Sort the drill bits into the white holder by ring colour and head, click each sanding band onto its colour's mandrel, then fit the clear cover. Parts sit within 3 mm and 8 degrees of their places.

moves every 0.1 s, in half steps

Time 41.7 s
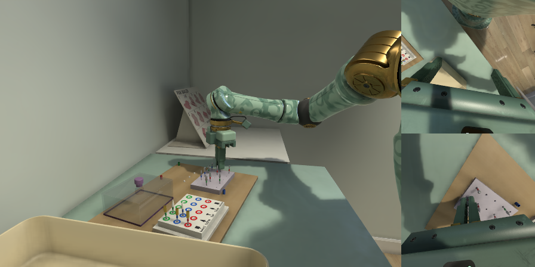C514 R519571434500600500539500408005e591527438 L570504293501600500540500408110e582450222

R502486500
R502466500
R499442494
R496428484
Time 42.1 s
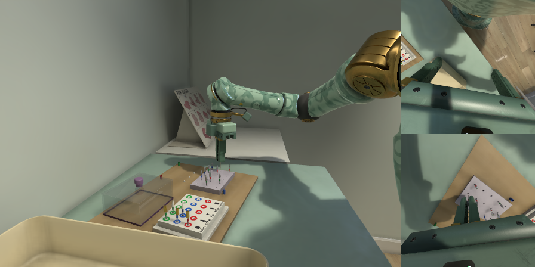C514 R519563433500600500539500408005e590523440 L570504293501600500540500408110e582450222

R488432459
R479446426
R472468407
R472486405
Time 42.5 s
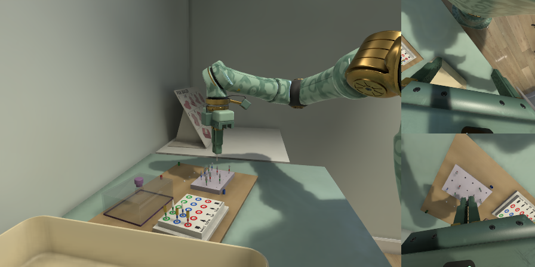C514 R516554420500600501539501408005e583512443 L570504293501600500540500408110e582450222

R472496407
R472500407
R473500409
R473498409
